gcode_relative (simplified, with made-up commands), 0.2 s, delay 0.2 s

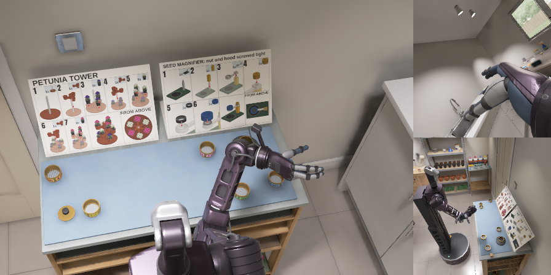R 307 -438 460, -3 -100 1, -96 3 28, 81, tips 13 -11 103, 20 89 104, 5 90 105, -9 34 56, -18 33 50. Base. Camera -306 70 1551, 55 -19 -81, -26 -97 5

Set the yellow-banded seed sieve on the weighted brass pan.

G91 G1 X-6.1 Y18.2 Z19.7 A-3.4 B6.2 C-4.2 S80.6
